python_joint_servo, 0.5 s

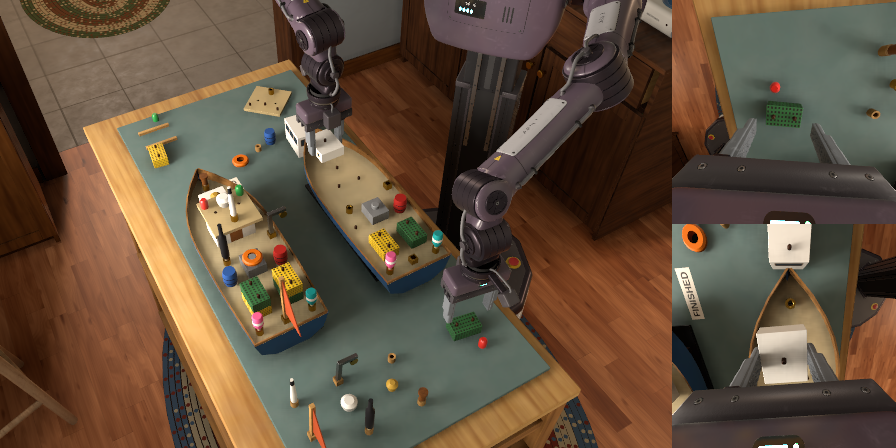R joints 103 65 -115 124 -76 -3 95, 377 -261 138, 0 0 -100, -80 60 0, 55. L joints 90 6 -125 41 -65 26 -6, 639 145 81, 0 -1 -100, 69 -73 0, 72. Torso joints 823. Base. Camera 1394 213 1135, -61 -27 -75, -39 92 -1
right.servo_j([1.805, 1.126, -2.007, 2.167, -1.328, -0.046, 1.657])
right.gripper.move(0.055)
left.servo_j([1.576, 0.104, -2.177, 0.721, -1.138, 0.447, -0.097])
left.gripper.move(0.072)
torso.move(0.823)
base.move(0.000, 0.000, 0.000)

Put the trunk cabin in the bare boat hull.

right.servo_j([1.777, 1.076, -2.025, 2.182, -1.288, -0.079, 1.727])
right.gripper.move(0.047)
left.servo_j([1.577, 0.106, -2.176, 0.724, -1.138, 0.445, -0.097])
